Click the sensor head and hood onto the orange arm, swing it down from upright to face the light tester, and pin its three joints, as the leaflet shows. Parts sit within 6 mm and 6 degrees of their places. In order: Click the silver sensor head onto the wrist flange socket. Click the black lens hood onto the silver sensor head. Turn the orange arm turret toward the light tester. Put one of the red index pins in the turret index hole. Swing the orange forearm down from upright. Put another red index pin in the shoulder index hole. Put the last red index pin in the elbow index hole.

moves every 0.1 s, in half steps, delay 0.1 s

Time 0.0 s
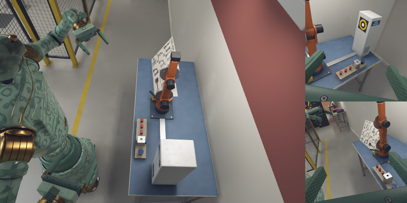C556 R454657297526523594596499473110e389695234 L449656438568533435430503428110e367690494

hold
R498494499e508504503 L498494499e492488504
R498480499e521504507 L498480499e480462508
R498464499e528494510 L496462499e472438507
R496452501e529480508 L496448499e472424507
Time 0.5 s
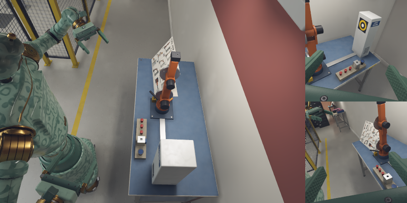C556 R454653297526523594596499473110e393695235 L449652438568533435430503428110e364683495

R497444501e530470506 L498442499e478422507
R500448500e524466504 L499448502e483430505
R502454501e518466504 L502454501e485440501
R502458501e513468505 L502460501e485444501
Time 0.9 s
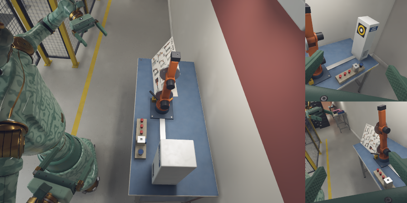C556 R453641297526523594596499473110e398689236 L449639438568533435430503428110e360667496

R500464500e510472508 L502466501e483446500
R500480500e505484510 L500482500e481456500
Re504496508 L500494500e487476500
hold
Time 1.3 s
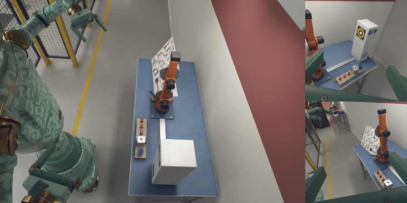C556 R453638297526523594596499473110e399685238 L449636438568533435430503428110e357658496

hold
hold
hold
B501501499
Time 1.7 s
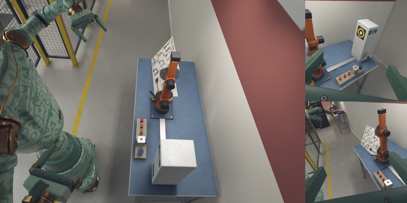C556 R454638297527523594596499473110e399685238 L449636438568533435430503428110e357659497

B505505496
B510511492
B515516487
B519521483
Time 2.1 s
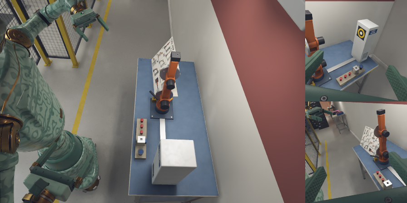C556 R455638300529523593596499471110e399685242 L453636441567533434429503430110e362659502

B524526480
B527529477
B531533473
B533535472
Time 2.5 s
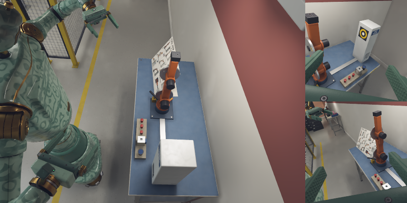C556 R458637309535523591593499465110e399685255 L466636449562533429424503435110e379659516

B535537471
B536538469
R502500500 B536538469
B536537470
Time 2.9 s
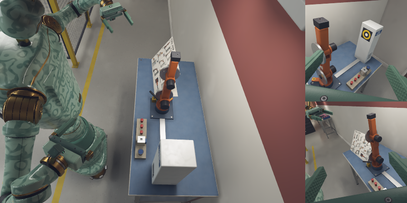C556 R464638322544523587590499456110e399685271 L486636460555533424418503442110e403659533

B535536471
B532534473
B529531476
B525527479
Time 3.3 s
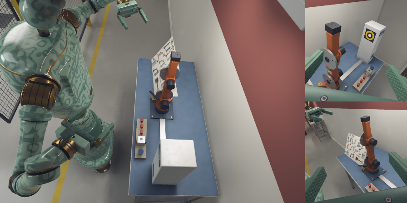C556 R470638330549523584586499449110e402685286 L501636467550533420415503448110e426659547

B521523481
B517519485
B512513490
B507508494
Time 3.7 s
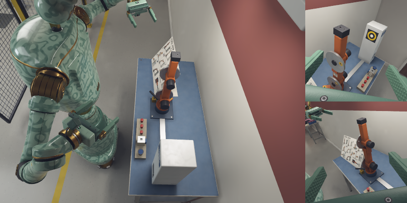C556 R473638336553523581584499445110e403685295 L511636471546533418412503452110e439659554

hold
hold
hold
hold
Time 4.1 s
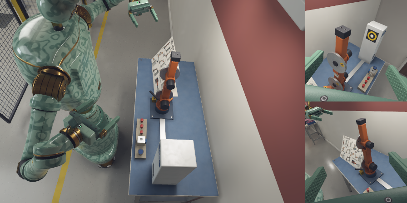C556 R473638335554523581584499445110e403685296 L511636471546533418412503453110e441659555

hold
hold
R502498500
R506498504502498498500
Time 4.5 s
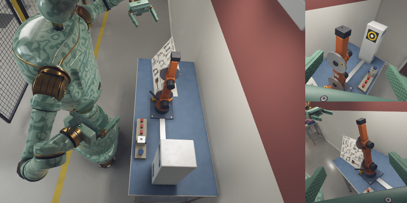C556 R473637336553523581584499445110e403685295 L511636471546533418412503452110e440659555

R514498509506496494500
R522496513508496492500
R527496517510496492500e508504500
R533494521514494491500e510502500
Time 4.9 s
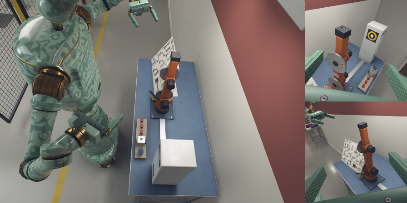C556 R478637338552516584585498448110e405686296 L511636471546533418412503452110e440659555

R537494523516494489500e514506503
R543494528518494489500e518510505
R549496532522496489500e520510505
R555496534526498489500e522512507
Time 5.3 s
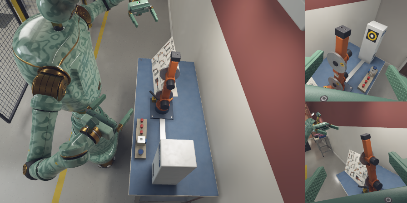C556 R488636345548498588588498452110e409687296 L511636471546533418412503452110e440658555

R559498536528500491500e524512507
R563502536530502493500e526512507
R569508539532504497500e526514509
R572518541534508501500e528514509
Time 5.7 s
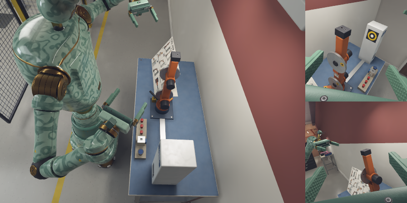C556 R500636352548479585587504452110e415689297 L511636471546533418412503452110e440658555

R574528541532512505500e526514511
R574542543530516511500e526512511
R574556545527518517500e526510511
R574576547523522523500e526510509
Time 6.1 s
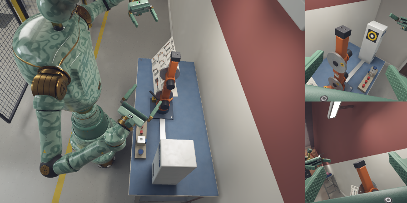C556 R518646362560465572580524446110e421692299 L511636471546533418412503452110e440658555

R568592551515524529500e526508509
R560612552509524532500e526506509
R546628554503524536500
R532644553494524540500
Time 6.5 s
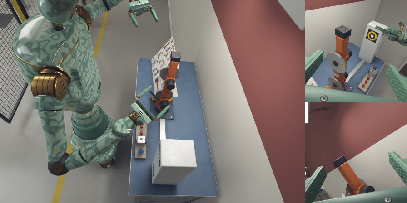C556 R529666372576474560565542437110e427694302 L511636471546533418412503452110e440658555

R516656551486524541500e524500505
R498664546478522543500e522498505
R480664539472518543500e522496503
R467660529466516541500e526492501
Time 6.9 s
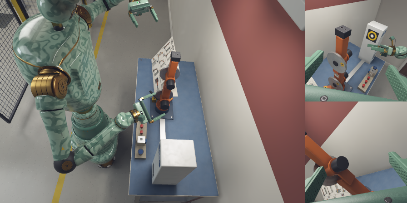C556 R529704383588511547537548420110e431695304 L511636471546533418412503452110e440658555

R457654514464512539500e528490497
R454642498462510539500e530486495
R455628484463510537500e532482495
R459612468465510535500e534476493
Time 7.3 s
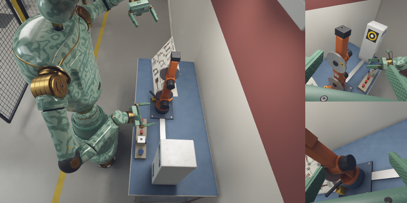C556 R521730382585540534521534408110e436693304 L511636471546533418412503452110e440659555

R464596455469510533500e532474491
R470582443469510531500e530472489
R476566437473510527500e528472491
R481554433475512523500e524472491
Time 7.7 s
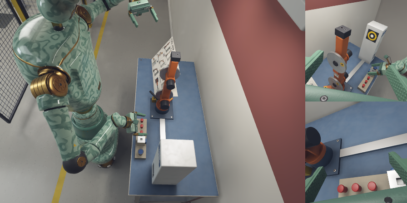C556 R514748371576563517508517402110e442687302 L511636471546533418412503452110e440659555

R482542437477512519500e520476493
R486530447481510515500e516480495
R490522456486508511500e512484494
R493514468490506508500e508488496
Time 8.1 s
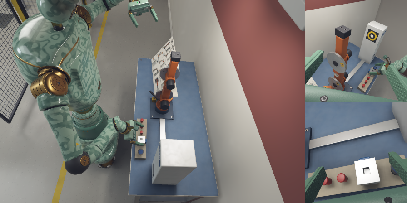C556 R511756359568573501499502400110e446683300 L511636471546533418412503452110e440658555

R495508480492504506500
R498502492
hold
hold
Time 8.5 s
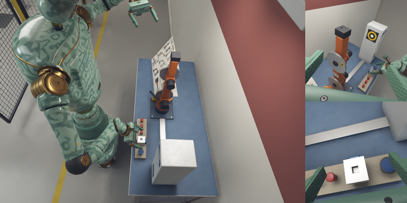C556 R511756357567574499498500400110e446682300 L511636471546533418412503452110e440658555

R506516506502500500460
R512534510502500500460
R516546509500500500460
R516548505
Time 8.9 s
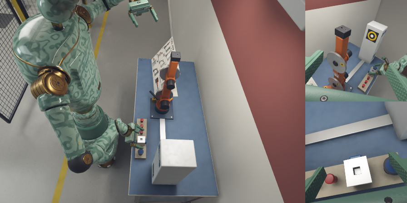C556 R513763358567574499498500400110e448686303 L511636471546533418412503452110e440658555

R512542502
R506534500
R502530498500500500475
R500524500
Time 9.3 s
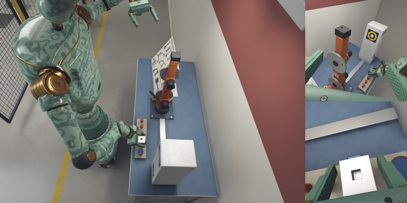C556 R515771359567574499498500400061e449689307 L511636471546533418412503452110e440658555

R500514500
R500506500
hold
hold
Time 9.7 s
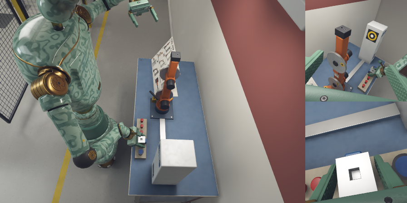C556 R515773359567574499498500400061e449690308 L511636471546533418412503452110e440658555

R500498500500500500462
hold
hold
hold
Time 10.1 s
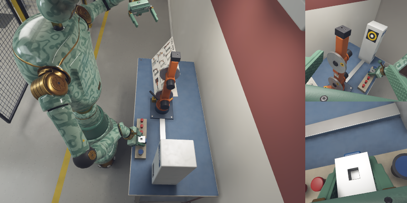C556 R515773359567574499498500400044e449690308 L511636471546533418412503452110e440658555

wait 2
R498472500
R500442500
R506412506
R511398514
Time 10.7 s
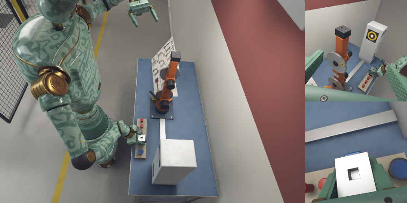C556 R516760359567574499498500400044e449686304 L511636471546533418412503452110e440658555

R521392527e525462487
R527396537
R530396541
R530396543
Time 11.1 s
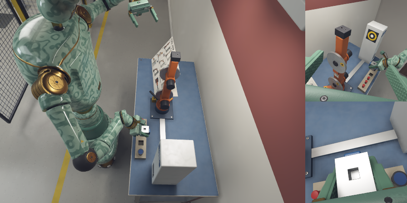C556 R521738367567574499498500400044e454679303 L511636471546533418412503452110e440659555

R530396543
R532396543
R532396543
R530396543
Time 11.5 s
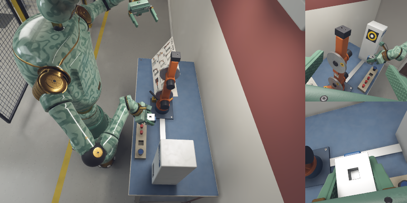C556 R528717375567574499499500400044e464675307 L511636471546533418412503452110e440659555

R526398545
R524398547502500500500
R520398551e556450544
R518398551
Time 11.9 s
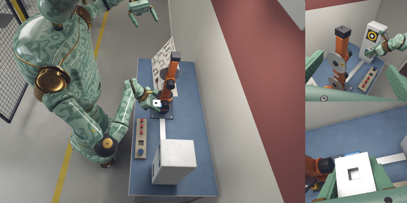C556 R532695385567574500499501400044e475667315 L511636471546533418412503452110e440658555

R516398553
R512402555
R508400558
R506400560
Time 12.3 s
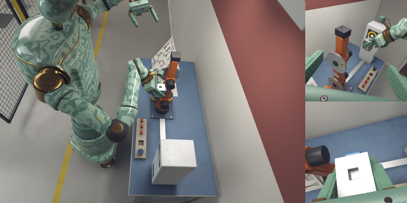C556 R535677395567574499499500400044e486653327 L511636471546533418412503452110e440658555

R504404562
R500404562
R498404562
R498406562
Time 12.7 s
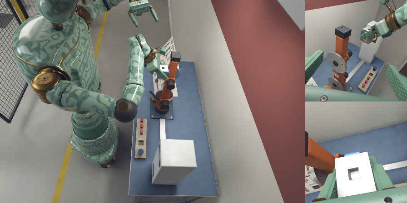C556 R535655410567575499499500400044e491637340 L511636471546533418412503452110e440658555

R498410560
R498418556e500442562
R498436542e498458552
R497458528e497472534
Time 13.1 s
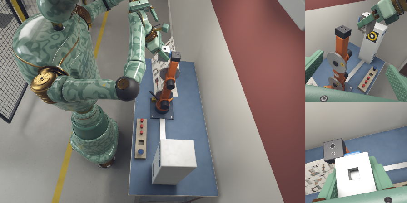C556 R535640421567575499499500400044e491624353 L511636471546533418412503452110e440658555

R498476512e497484516
Re500496506
hold
R500500500
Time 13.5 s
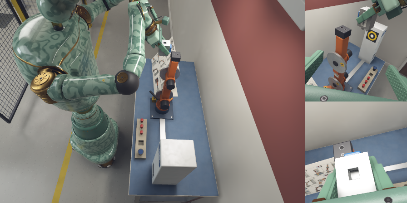C556 R535638422567574499499500400044e491622355 L511636471546533418412503452110e440658555

R502500502
R518500509
R535502515
R549502522
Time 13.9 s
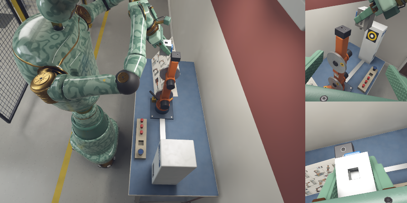C556 R539639423566575499499500400044e492624358 L511636471546533418412503452110e440658555

R555502524
R555502526
R549500522
R535502515
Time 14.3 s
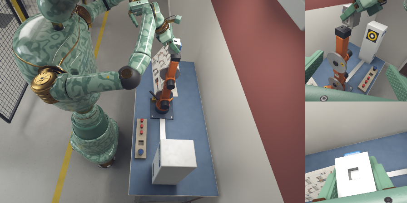C556 R552639429566575499498500400044e492627367 L511636471546533418412503452110e440658555

R522504509
R510508504
R502512502
R500512500
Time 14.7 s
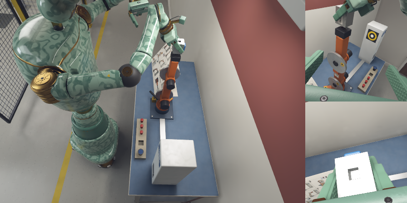C556 R554642430567574500499500400044e492629369 L511636471546533418412503452110e440658555

R500512500
R498508500
hold
hold
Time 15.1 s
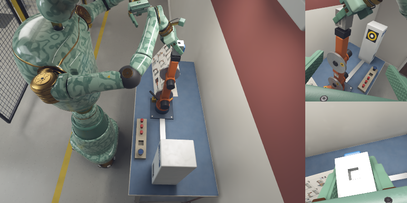C556 R554643430567574499499500400044e493630368 L511636471546533418412503452110e440658555

hold
R500510500
R500520500
R500526500
R500526500
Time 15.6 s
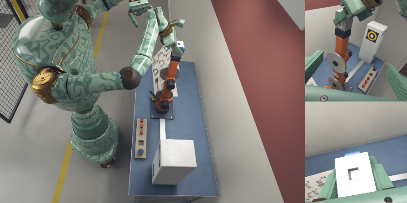C556 R554645430568573500499501400044e493632368 L511636471546533418412503452110e440658555

R500526502
R500518500
R500506500
R500496500
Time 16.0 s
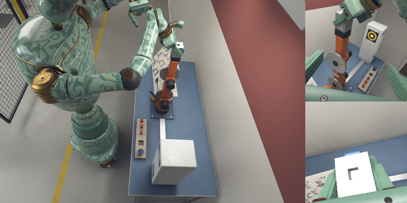C556 R554646430567574499499500400044e493632367 L511636471546533418412503452110e440658555

R500494500
R500492500
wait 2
R500496500500500500522
hold
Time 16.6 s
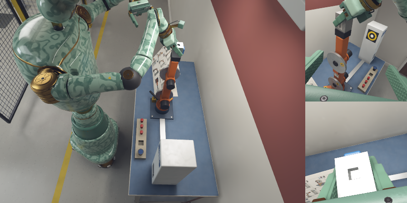C556 R554646430567575499499500400044e493632368 L511636471546533418412503452110e440658555

R500498500
R496498500
R482480499
R466458499
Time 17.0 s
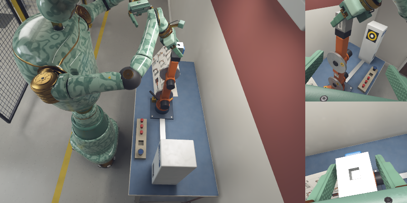C556 R553645430567575499499500400066e493631368 L511636471546533418412503452110e440658555

R454440500
R450438498
R454452490
R463474477
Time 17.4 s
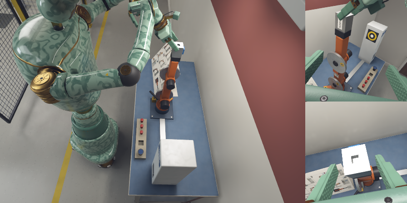C556 R543633429567574499499500400066e491622366 L511636471546533418412503452110e440658555

R470502459
R470522441
R469542423
R469554415e498538406
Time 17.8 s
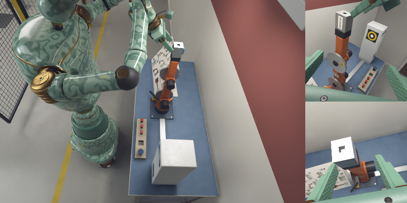C556 R536636418567574499499500400066e491622352 L511636471546533417412503453110e440658555

R477568415
R487578421500500502500
R497588430
R503594436
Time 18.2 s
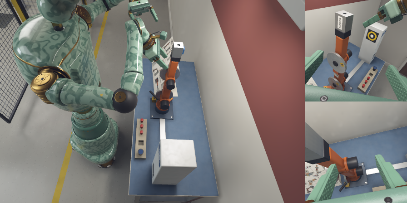C556 R533652402567574500500501400066e489635334 L511636471546533418412503452110e440659555

R504596440
R504594442e472586445
R500596442e466586451
R498596442500500500494
